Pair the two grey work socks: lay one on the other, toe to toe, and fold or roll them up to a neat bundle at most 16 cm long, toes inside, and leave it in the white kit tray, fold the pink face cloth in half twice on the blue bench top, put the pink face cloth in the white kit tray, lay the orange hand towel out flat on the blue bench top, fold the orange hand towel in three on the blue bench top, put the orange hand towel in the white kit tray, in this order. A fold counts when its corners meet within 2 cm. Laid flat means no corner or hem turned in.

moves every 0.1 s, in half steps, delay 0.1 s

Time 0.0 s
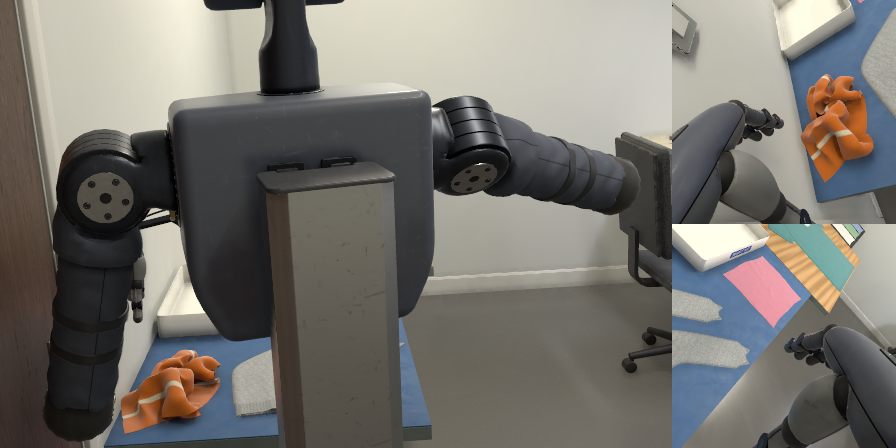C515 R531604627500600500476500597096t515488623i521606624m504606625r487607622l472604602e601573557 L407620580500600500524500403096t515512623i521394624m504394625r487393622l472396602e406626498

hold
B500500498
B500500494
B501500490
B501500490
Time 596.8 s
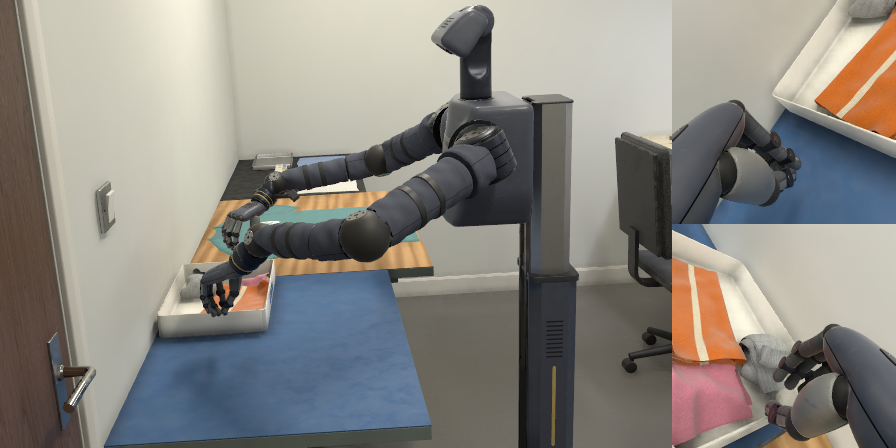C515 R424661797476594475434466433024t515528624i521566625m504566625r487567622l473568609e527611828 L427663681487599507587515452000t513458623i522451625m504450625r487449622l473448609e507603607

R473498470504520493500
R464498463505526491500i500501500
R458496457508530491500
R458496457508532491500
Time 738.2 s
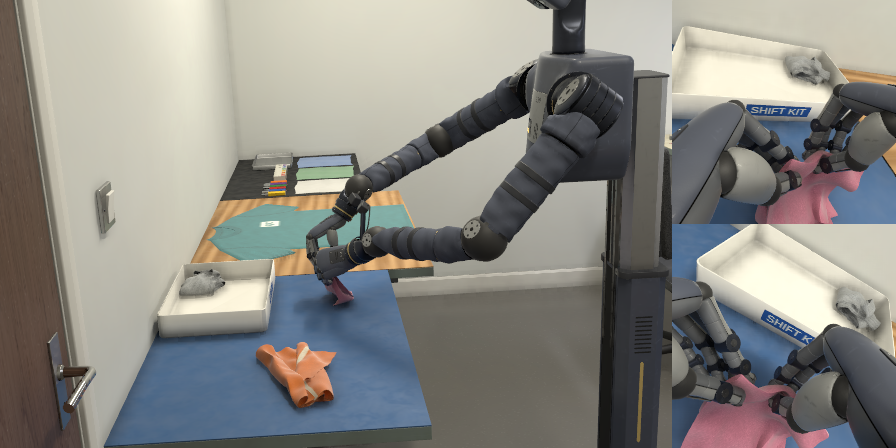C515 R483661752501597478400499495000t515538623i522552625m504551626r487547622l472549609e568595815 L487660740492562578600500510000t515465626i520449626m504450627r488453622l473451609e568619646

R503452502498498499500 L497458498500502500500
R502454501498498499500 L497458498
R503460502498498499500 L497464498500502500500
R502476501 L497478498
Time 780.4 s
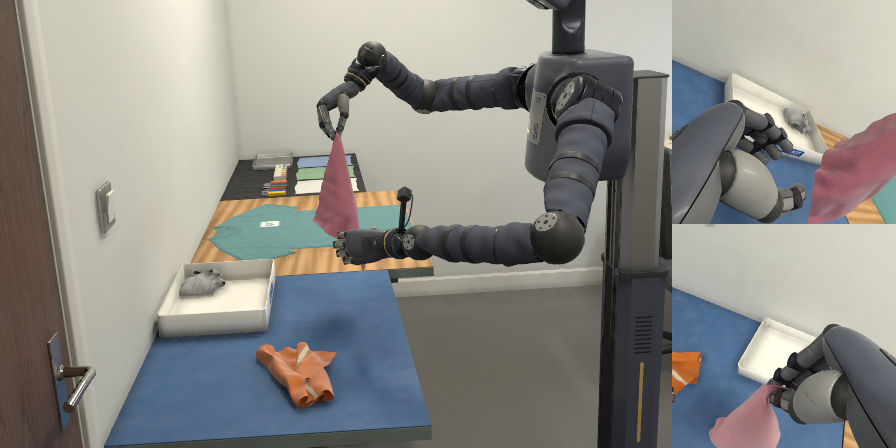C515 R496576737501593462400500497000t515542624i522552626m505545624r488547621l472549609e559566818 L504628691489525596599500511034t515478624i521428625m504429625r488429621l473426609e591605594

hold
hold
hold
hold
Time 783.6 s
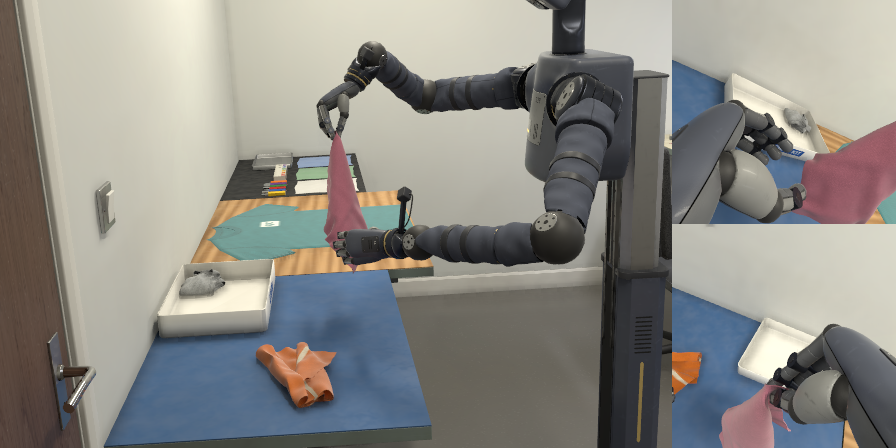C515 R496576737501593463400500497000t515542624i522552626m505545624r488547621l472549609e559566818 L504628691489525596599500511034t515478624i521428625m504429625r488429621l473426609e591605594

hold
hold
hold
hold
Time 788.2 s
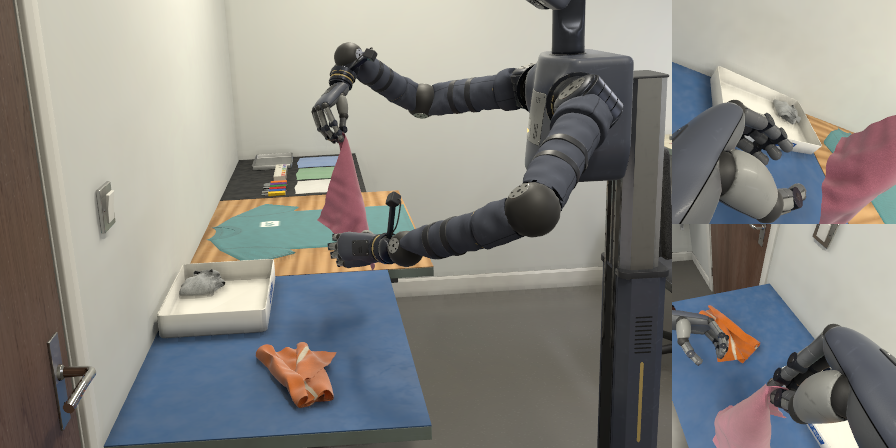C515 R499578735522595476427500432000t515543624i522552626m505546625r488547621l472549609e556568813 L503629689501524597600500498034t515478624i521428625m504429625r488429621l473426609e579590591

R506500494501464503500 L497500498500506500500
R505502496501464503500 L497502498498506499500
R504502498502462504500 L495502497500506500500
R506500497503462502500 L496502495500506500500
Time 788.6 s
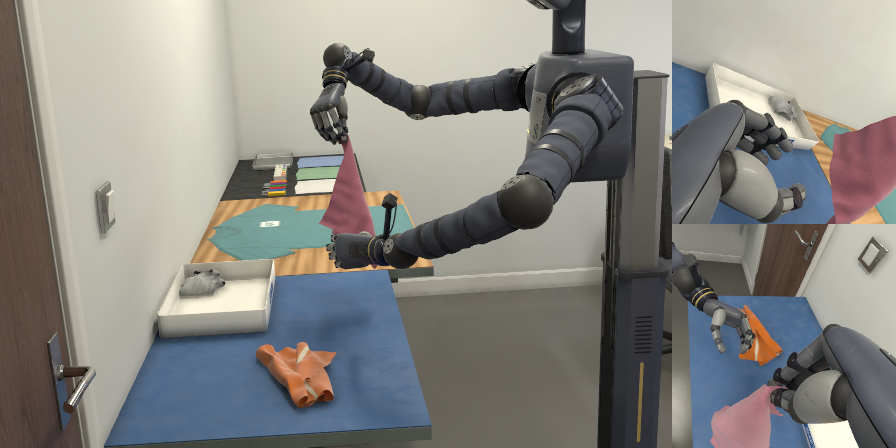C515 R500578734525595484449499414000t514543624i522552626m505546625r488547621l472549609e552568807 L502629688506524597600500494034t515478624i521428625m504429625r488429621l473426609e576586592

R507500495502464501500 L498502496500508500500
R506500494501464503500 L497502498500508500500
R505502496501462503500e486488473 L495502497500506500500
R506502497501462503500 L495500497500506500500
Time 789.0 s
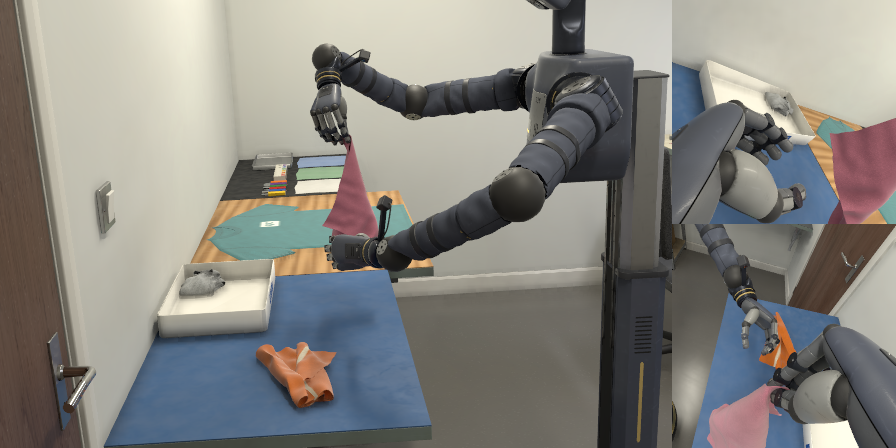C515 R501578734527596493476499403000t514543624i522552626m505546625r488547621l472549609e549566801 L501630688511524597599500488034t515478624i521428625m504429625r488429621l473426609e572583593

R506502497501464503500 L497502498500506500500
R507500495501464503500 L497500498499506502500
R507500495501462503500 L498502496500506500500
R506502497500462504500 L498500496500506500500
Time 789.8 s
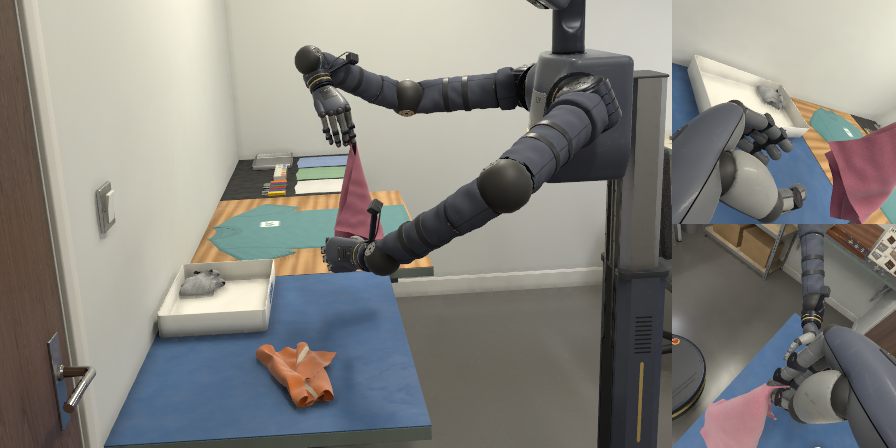C515 R504579733522597507533500405000t514544624i523552626m505546625r488547621l472549609e544560789 L500631686520524595598500479034t515478624i521428625m504429625r488429621l473426609e568580596

R507500495499464502500e495462481 L497502498500506500500e495496504
R508502498498464503500e495466481 L497502498500506500500e488494509
R506500497498462503500e496468479 L495500497500506500500e488492509
R506502497499462502500e496468475 L497502498500508500500e490496508
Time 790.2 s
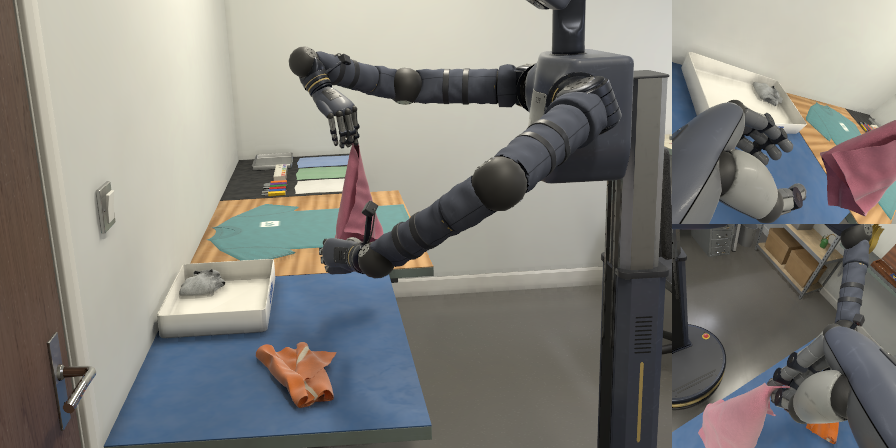C515 R505579732517598511558499419000t514544624i523552626m505547625r488547621l472549609e542552785 L499631685524523594597500475034t515478624i521428625m504429625r488429621l473426609e565579598

R506502497499464502500m500496498e500468477 L498502496500508500500
R506500497498464503500e500470479 L498500496500506500500
R506500497498466503500e500466479 L497500498499506502500
R507500500499472502500e501466482
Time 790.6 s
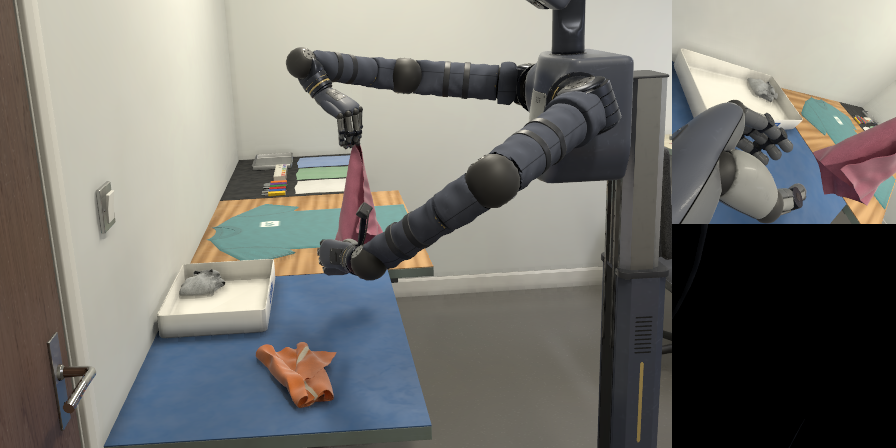C515 R506580731511598514578500438000t514544624i523552626m504547625r488547621l472549609e542545780 L498631685529524593595500470034t515478624i521428625m504429625r488429621l473426609e563579599

R505500499500478500500e503474483 L498502499500502500500
R503500499500488500500
R500500500
hold
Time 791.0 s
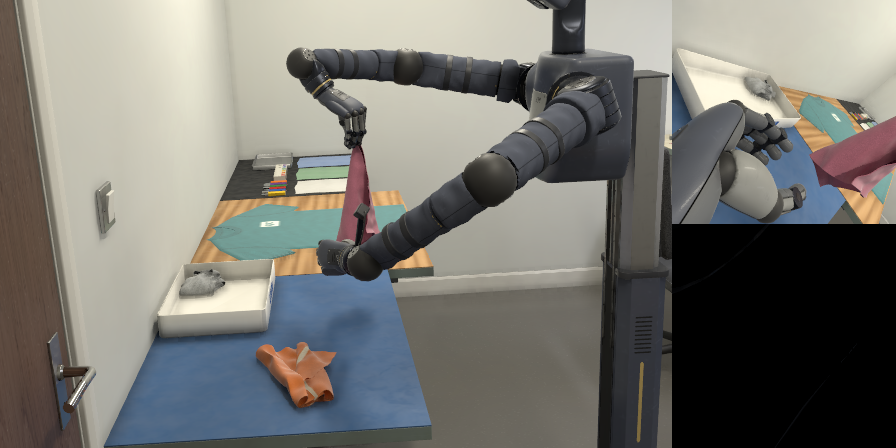C515 R507580731509598515586500449000t514544624i523552626m504547625r488547621l472549609e542541777 L498632684531524592595501468034t515478624i521428625m504429625r488429621l473426609e563579600

hold
hold
hold
hold
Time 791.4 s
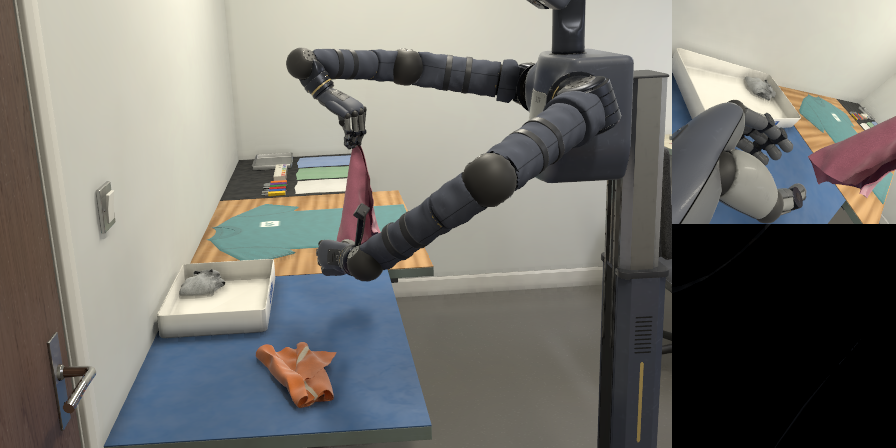C515 R507580731509598515586500449000t514544624i523552626m504547625r488547621l472549609e542542777 L498632684531524592595500468034t515478624i521428625m504429625r488429621l473426609e563579600

hold
hold
hold
hold
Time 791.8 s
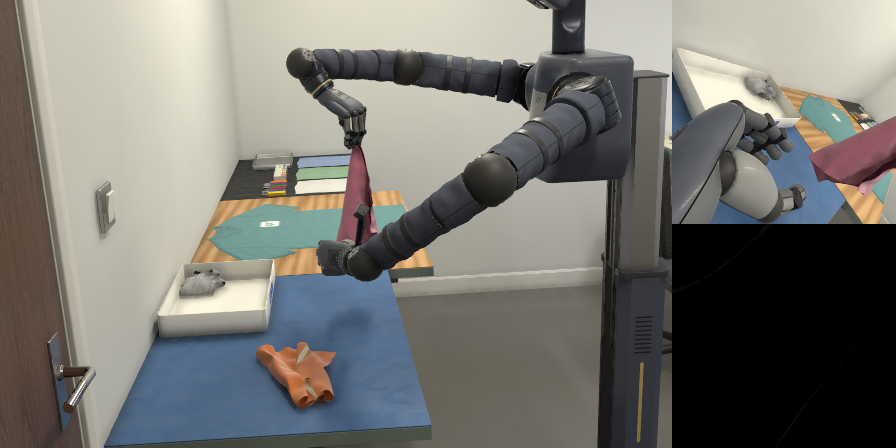C515 R507580731509598515586500449000t514544624i523552626m504547625r488547621l472549609e542542777 L498632684531524592595500468034t515478624i521428625m504429625r488429621l473426609e563579600

hold
hold
hold
hold
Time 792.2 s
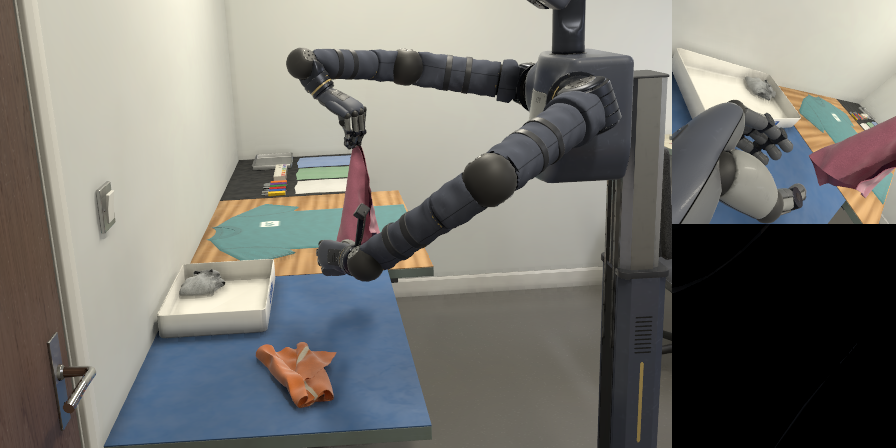C515 R507580731509598515586500449000t514544624i523552626m504547625r488547621l472549609e542542777 L498632684531524592595500468034t515478624i521428625m504429625r488429621l473426609e563579600

hold
hold
hold
hold
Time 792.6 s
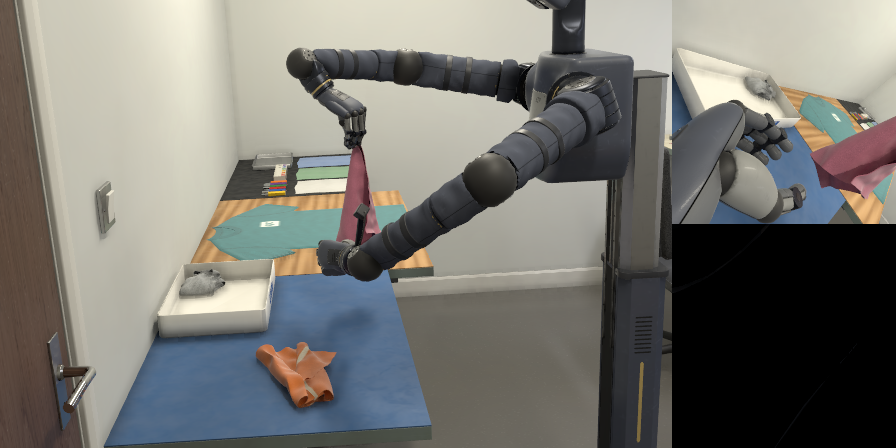C515 R507580731509598515586500449000t514544624i523552626m504547625r488547621l472549609e542542777 L498632684531524592595500468034t515478624i521428625m504429625r488429621l473426609e563579600

hold
hold
hold
hold
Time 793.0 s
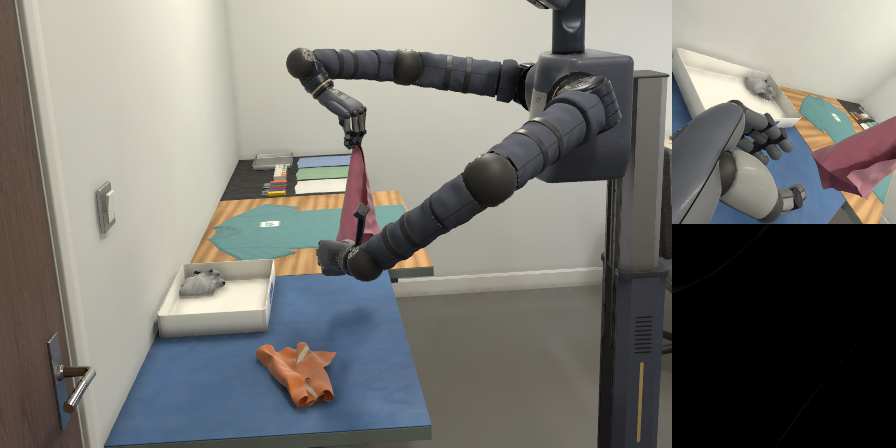C515 R507580731509598515586500449000t514544624i523552626m504547625r488547621l472549609e542542777 L498632684531524592595500468034t515478624i521428625m504429625r488429621l473426609e563579600

hold
L507496516
L512494530
L517492538498498499500
L518492541
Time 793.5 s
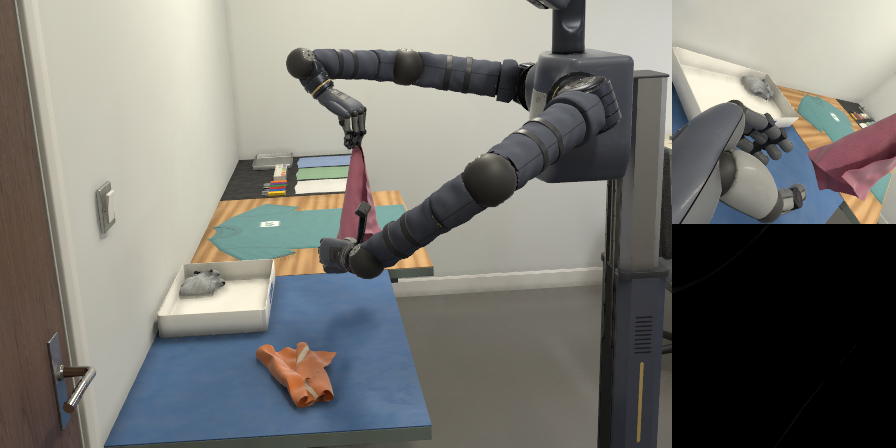C515 R507580731509598515586500449000t514544624i523552626m504547625r488547621l472549609e542542777 L500631689531524592595500468034t515478624i521428625m504429625r488429621l473426609e563579600

L518490541500498500500
L520492542500498500500
L516492540500498500500
L515492534500498500500
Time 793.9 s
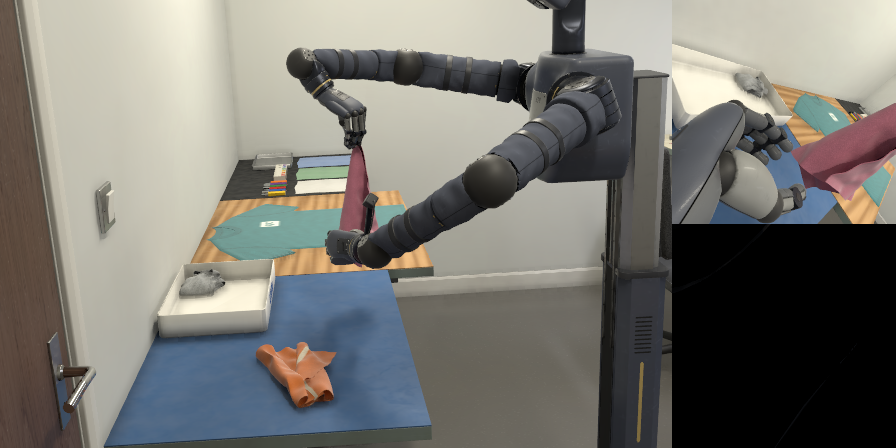C515 R507580731509598515586500449000t514544624i523552626m504547625r488547621l472549609e542542777 L504629698529524592595500470034t515478624i521428625m504429625r488429621l473426609e563580600

L509496519
hold
hold
L500500500
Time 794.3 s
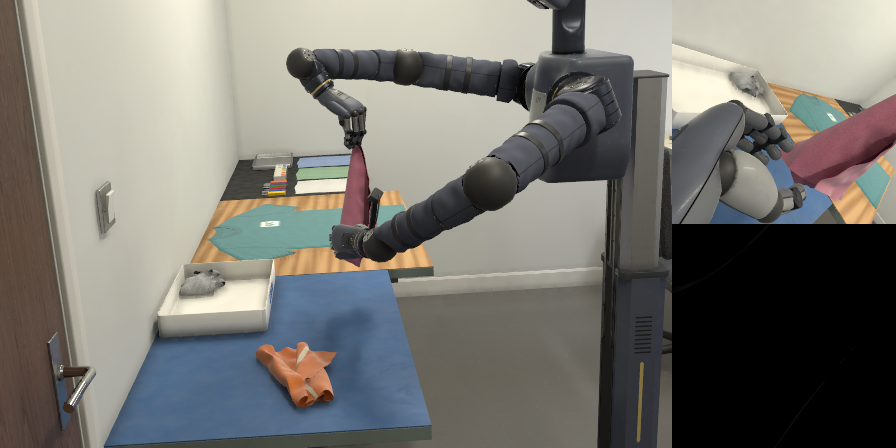C515 R507580731509598515586500449000t514544624i523552626m504547625r488547621l472549609e542542777 L505628701529524593596500471034t515478624i521428625m504429625r488429621l473426609e563581600

hold
hold
hold
hold
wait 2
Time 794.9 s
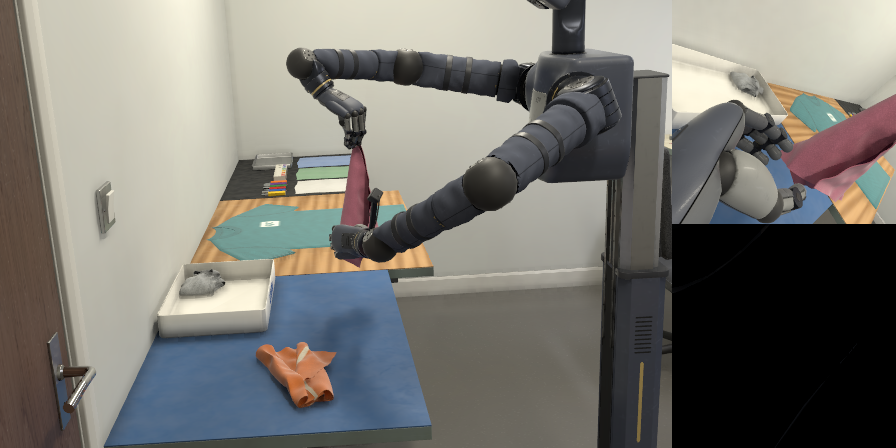C515 R507580731509598515586500449000t514544624i523552626m504547625r488547621l472549609e542542777 L505628701529524593596500471034t515478624i521428625m504429625r488429621l473426609e563581600

hold
hold
hold
hold
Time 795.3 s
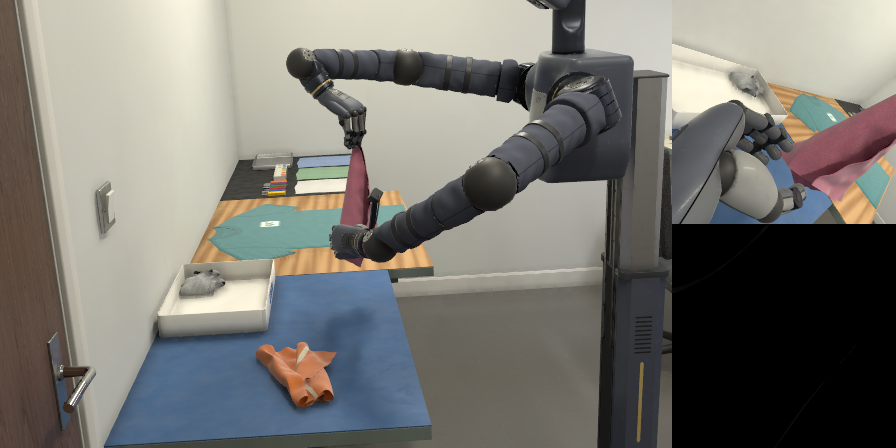C515 R507580731509598515586500449000t514544624i523552626m504547625r488547621l472549609e542542777 L505628701529524593596500471034t515478624i521428625m504429625r488429621l473426609e563581600

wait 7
L506496513500506500500t500503500i500497500m500497500r500497500l500497500
L510492527500514500500
L512492535500518500500i500498500
L511494537500518500500
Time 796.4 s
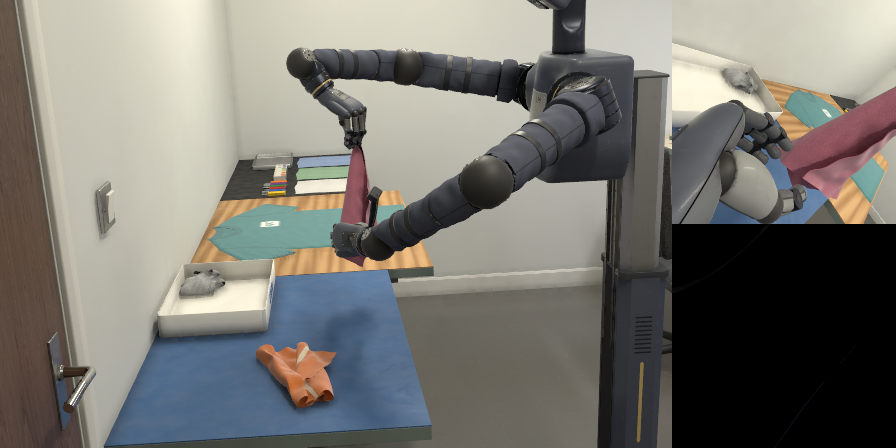C515 R507580731509598515586500449000t514544624i523552626m504547625r488547621l472549609e542542777 L507627705535524591593500464039t515480624i521426625m504426625r488426621l473423609e560579604

L511498532500512500500
L513500526500506500500
L513504521
L513504521
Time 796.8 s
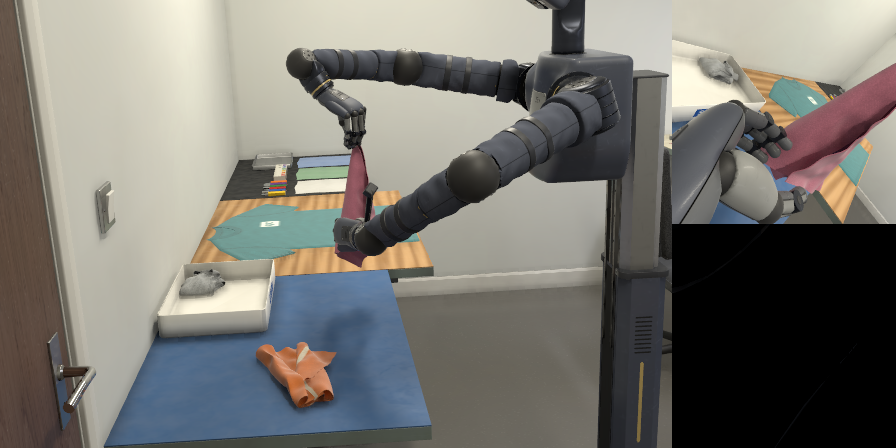C515 R507580731509598515586500449000t514544624i523552626m504547625r488547621l472549609e542542777 L510627712542524588590500457040t515481624i521426625m504426625r488426621l473423609e557579608

L512506523
L508506521
L506504513
hold
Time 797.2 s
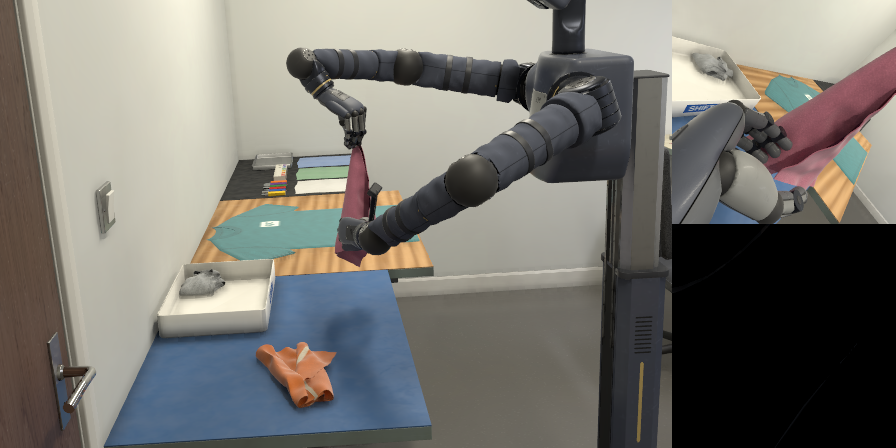C515 R507580731509598515586500449000t514544624i523552626m504547625r488547621l472549609e542542777 L512628716542524588590500457040t515481624i521426625m504426625r488426621l473423609e557581609

hold
hold
L502506504499500502500
L505512507
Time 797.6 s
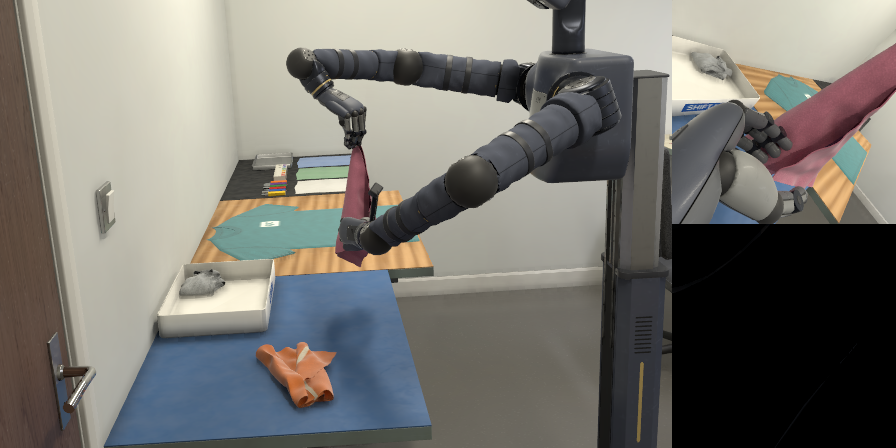C515 R507580731509598515586500449000t514544624i523552626m504547625r488547621l472549609e542542777 L512629716542524588590500457040t515481624i521426625m504426625r488426621l473423609e557581609

L503510506
hold
hold
hold
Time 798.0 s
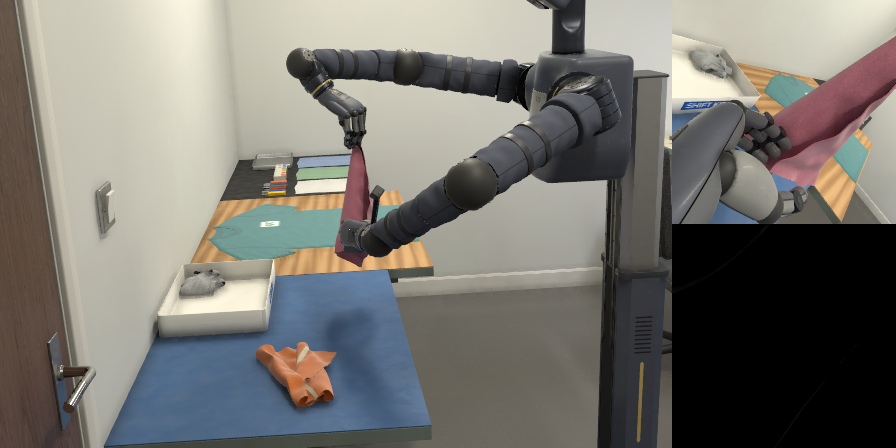C515 R507580731509598515586500449000t514544624i523552626m504547625r488547621l472549609e542542777 L513630717542525587590500457040t515481624i521426625m504426625r488426621l473423609e557582610

Lt500495500i500505500m500505500r500504500l500505500
hold
Lt500495500i500505500r500504500l500505500
Lt500496500i500506500m500505500r500504500l500505500
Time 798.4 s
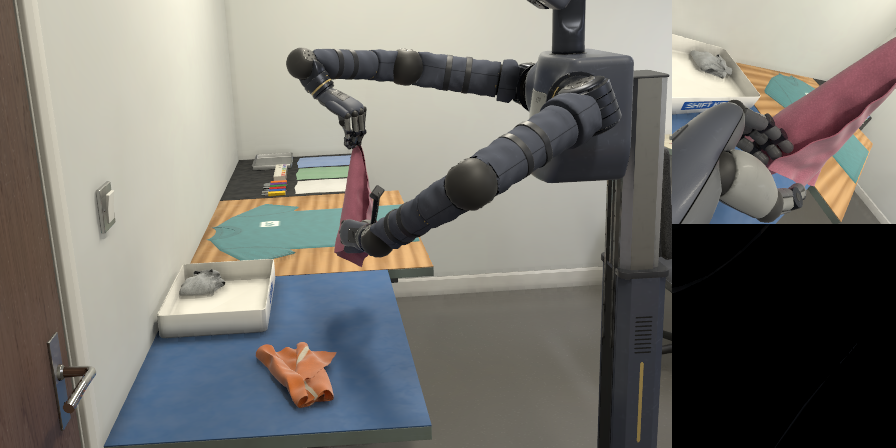C515 R507580731509598515586500449000t514544624i523552626m504547625r488547621l472549609e542542777 L512630717542525587590500457031t515476624i521430625m504430625r488429621l472428609e557582610

Lt500496500i500505500m500505500r500504500l500505500
Li500506500m500505500r500504500l500505500
Lt500496500i500506500m500505500r500504500l500505500
Lt500496500i500506500m500505500r500504500l500505500
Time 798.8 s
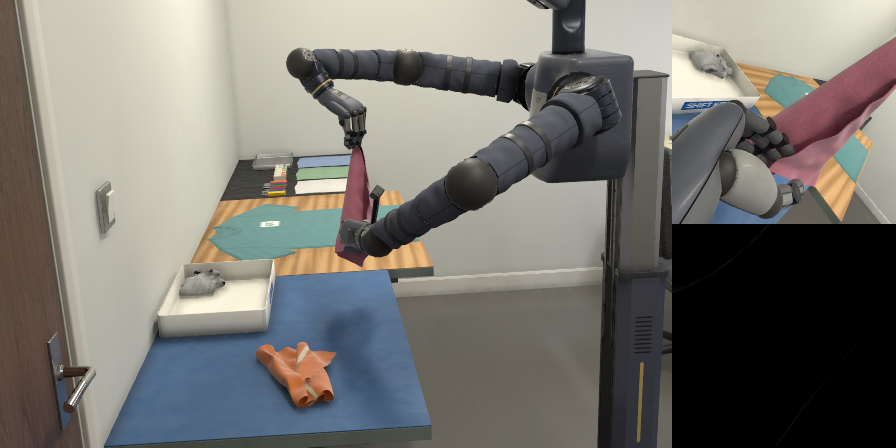C515 R507580731509598515586500449000t514544624i523552626m504547625r488547621l472549609e542542777 L512630717542525587590500457022t515473624i521436626m504435625r488434621l472433609e557582610

Lt500496500i500506500m500505500r500504500l500505500
Lt500496500i500506500m500505500r500504500l500505500
Lt500496500i500506500m500505500r500504500l500505500
Lt500496500i500506500m500505500r500504500l500505500
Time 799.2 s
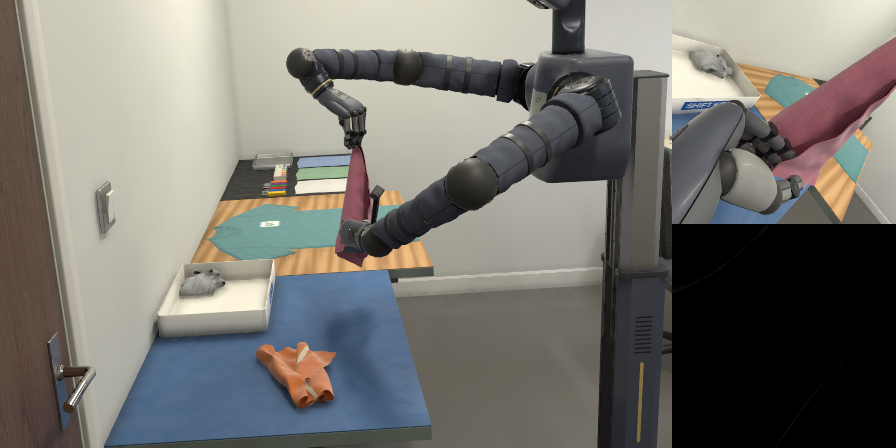C515 R507580731509598515586500449000t514544624i523552626m504547625r488547621l472549609e542542777 L512630717542525587590500457009t516467624i521444626m504442625r488439621l472440609e557582610

Lt499496500i500505499m500505500r500504500l500505500
Lt499496500m500505500r500504500l500505500
Lt500496500i500505499m500505500r500504500l500505500
Lt500495500m500505500r500504500l501505500
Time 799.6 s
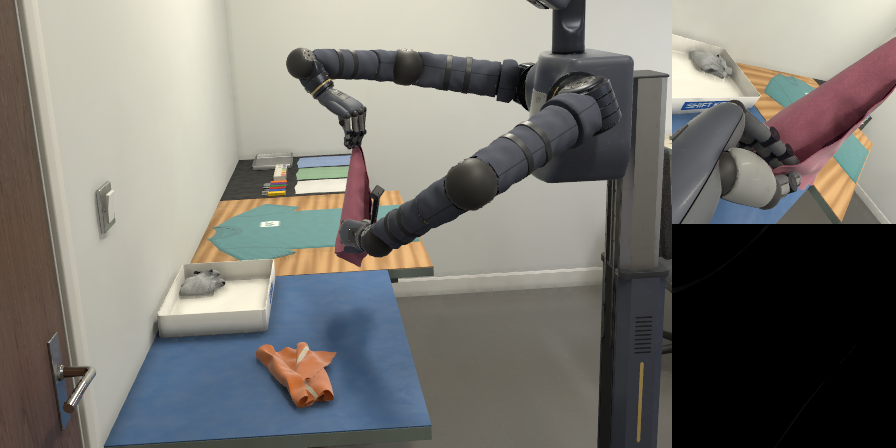C515 R507580731509598515586500449000t514544624i523552626m504547625r488547621l472549609e542542777 L512630717542525587590500457000t515463624i521449625m504448625r488444621l472446609e557582610

Lt500495500m500505500r500504500l501505500
Lt500493500i500504499r500504500
Lt500492500r500504500
Lt501491497i499505498m500503498r500506500
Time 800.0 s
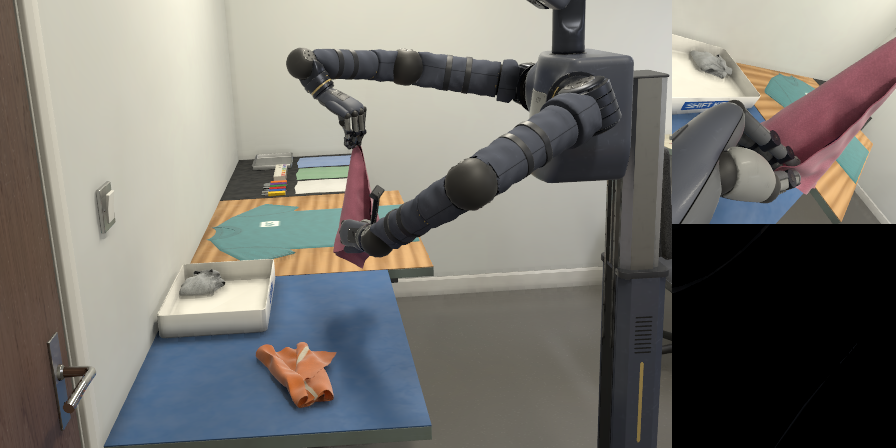C515 R507580731509598515586500449000t514544624i523552626m504547625r488547621l472549609e542542777 L512630717542525587590500457000t514462626i522449626m504451626r488449621l473451609e557582610

Lt502484494i499509496m501505497
Lt503476491i498513495m501507496
hold
hold
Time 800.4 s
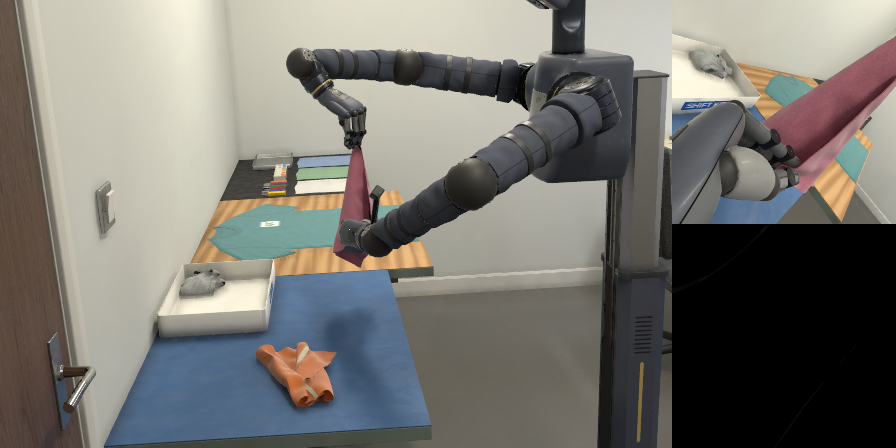C515 R507580731509598515586500449000t514544624i523552626m504547625r488547621l472549609e542542777 L512630717542525587590500457000t514461626i521450626m504452626r488453621l473451609e557582610

hold
hold
hold
hold
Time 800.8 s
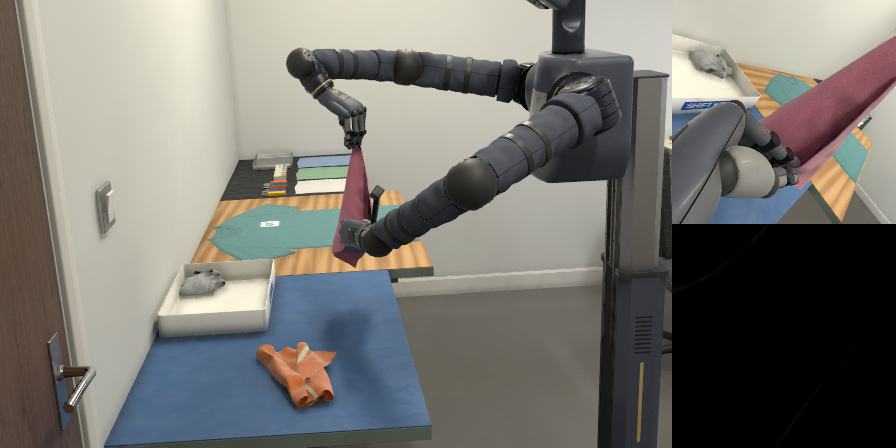C515 R507580731509598515586500449000t514544624i523552626m504547625r488547621l472549609e542542777 L512630717542525587590500457000t513461626i521450626m504452626r488453621l473451609e557582610

hold
hold
hold
hold
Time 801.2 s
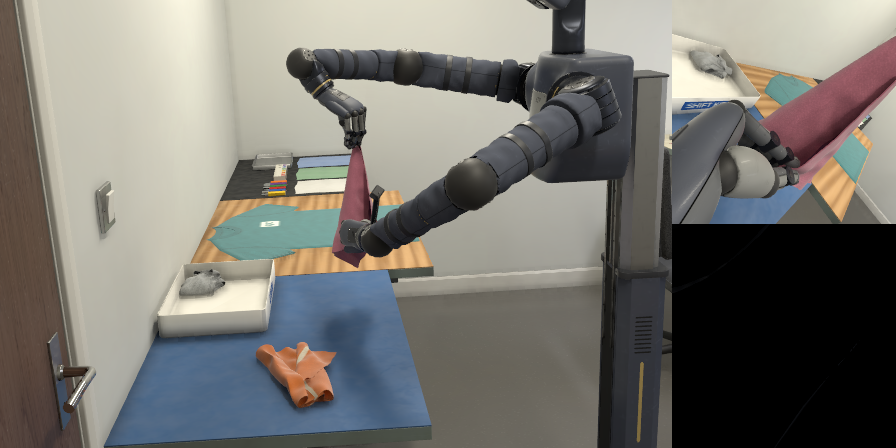C515 R507580731509598515586500449000t514544624i523552626m504547625r488547621l472549609e542542777 L512630717542525587590500457000t513461626i521450626m504452626r488453621l473451609e557582610

hold
hold
hold
hold
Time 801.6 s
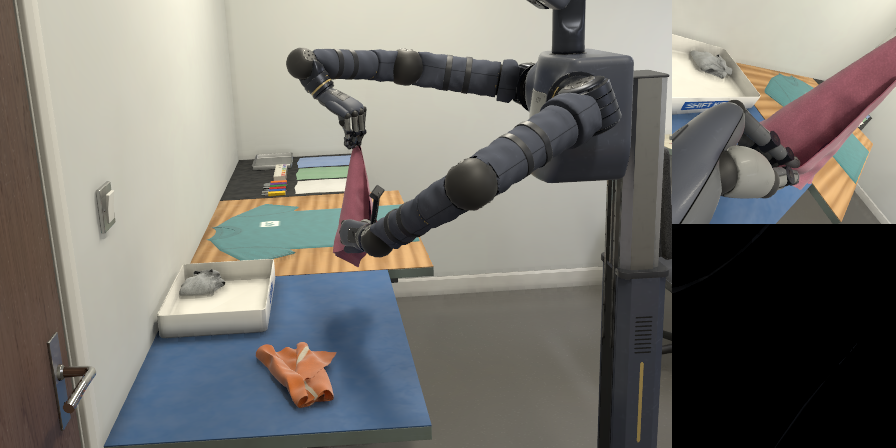C515 R507580731509598515586500449000t514544624i523552626m504547625r488547621l472549609e542542777 L512630717542525587590500457000t513461626i521450626m504452626r488453621l473451609e557582610

hold
hold
hold
hold
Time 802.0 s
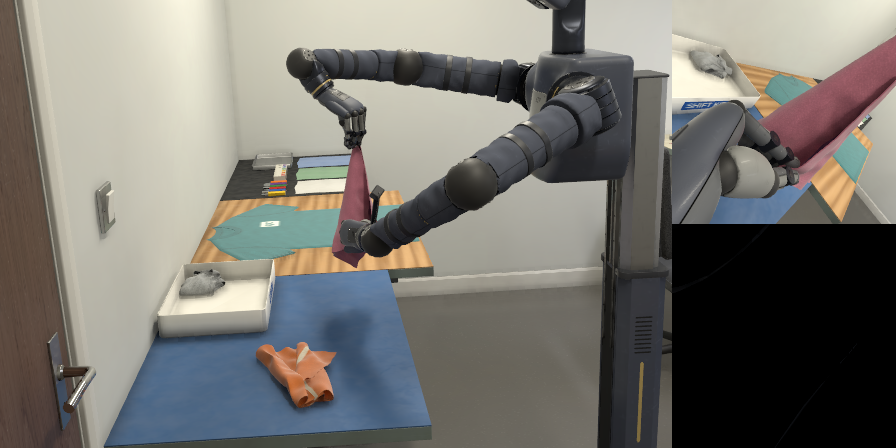C515 R507580731509598515586500449000t514544624i523552626m504547625r488547621l472549609e542542777 L512630717542525587590500457000t513461626i521450626m504452626r488453621l473451609e557582610

R499502502500508500500 L499496497498496503500
R494504506499516502500 L496492495497492505500
R492508509497526501500 L492488493495488509500
R491510511497532501500 L492486493492486509500
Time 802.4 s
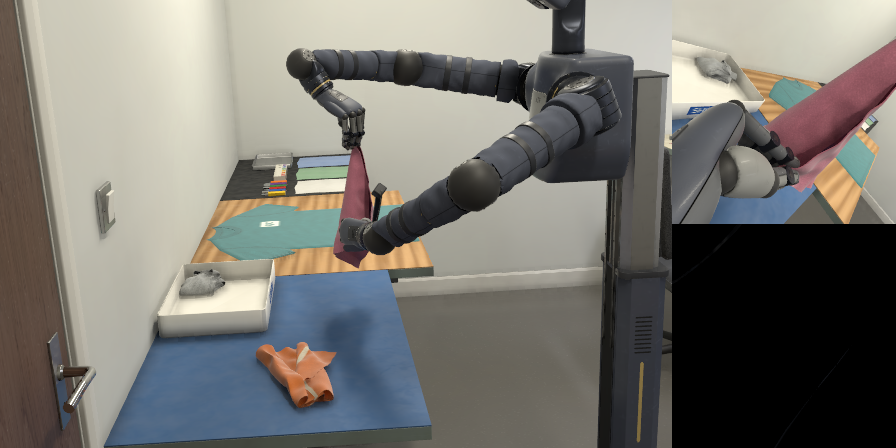C515 R506581732510599513579500439000t514544624i523552626m504547625r488547621l472549609e543543781 L511629716536528589592503462000t513461626i521450626m504452626r488453621l473451609e558583607

R489510515499536502500e509500540 L492486490491486511500
R487510514499536502500e510498538 L489484491491484511500
R488510512499536502500e510502538 L489484491490484508500
R489512510499536502500e512508542 L492484490490486508500
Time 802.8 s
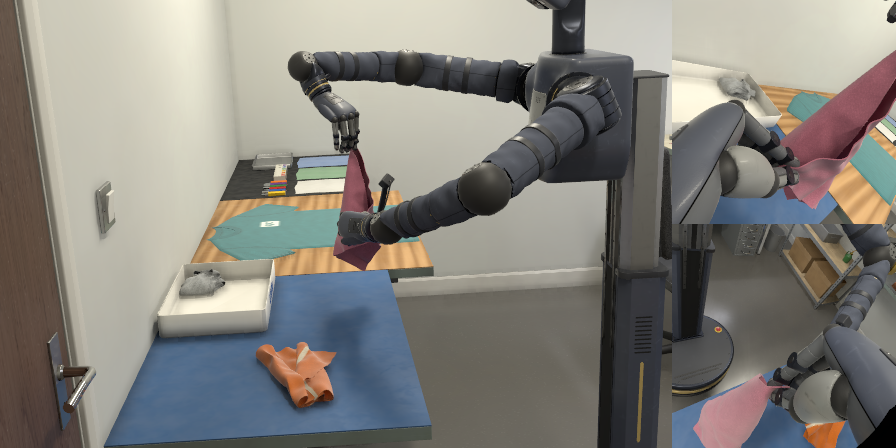C515 R503584735512599509560500420000t514544624i523552626m504547625r488547621l472549609e545543789 L508626714523537590596507473000t513461626i521450625m504452626r488453621l473451609e562584603

R488510512499536502500e512504539 L489482491490486508500
R487510514499536502500e517504542 L489484491490486508500
R489510515499538502500e515502541 L489484491489486507500
R490510513499538502500e516500540 L488486493489488507500
